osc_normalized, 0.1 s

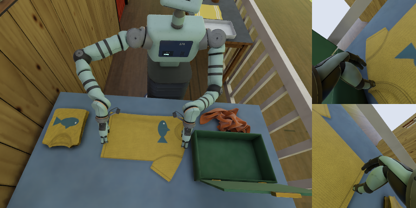R 546 -394 852, 1 0 -100, 100 -8 1, 45, tips 12 11 105, 18 68 105, 3 69 106. L 583 29 852, 1 0 -100, -100 9 -1, 45, tips 13 -11 104, 18 -68 105, 3 -68 105. Base. Camera 863 -180 1697, -53 7 -85, 5 100 5

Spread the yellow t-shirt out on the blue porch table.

[0.032, -0.001, -0.019, 0.000, 0.000, 0.000, -0.13, 0.000, 0.000, 0.000, 0.000, 0.000, 0.000, 0.000, 0.000, 0.000, 0.030, -0.002, -0.018, 0.003, 0.004, -0.001, -0.13, 0.000, 0.000, 0.000, 0.000, 0.000, 0.000, 0.000, 0.000, 0.000, 0.000, 0.000, 0.000]
